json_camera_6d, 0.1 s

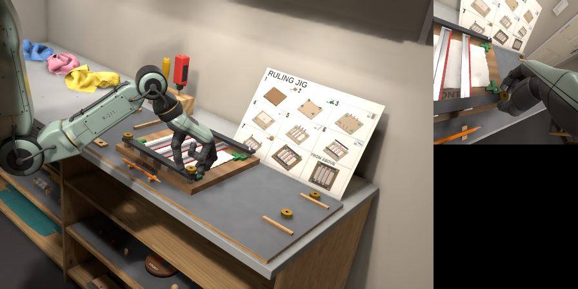R -71 56 1197, -14 90 41, 97 4 22, 30, tips 20 32 149, 32 80 150, 8 81 150, -13 52 67. Base. Camera 1406, 12 -90 -42
{"arm": {"position": [-0.071, 0.056, 1.197], "rotation": [-0.184, -0.432, 0.883, 0.973, 0.045, 0.225], "gripper": 0.030, "thumb": [0.020, 0.032, 0.149], "index": [0.032, 0.080, 0.150], "middle": [0.008, 0.081, 0.150], "ring": [-0.013, 0.052, 0.067]}, "base": [0.000, 0.000, 0.000]}

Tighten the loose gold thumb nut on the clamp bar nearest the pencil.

{"arm": {"position": [-0.070, 0.056, 1.196], "rotation": [-0.476, -0.427, 0.769, 0.869, -0.092, 0.486], "gripper": 0.031, "thumb": [0.020, 0.032, 0.148], "index": [0.031, 0.081, 0.150], "middle": [0.008, 0.081, 0.150], "ring": [-0.013, 0.051, 0.073]}, "base": [0.000, 0.000, 0.000]}
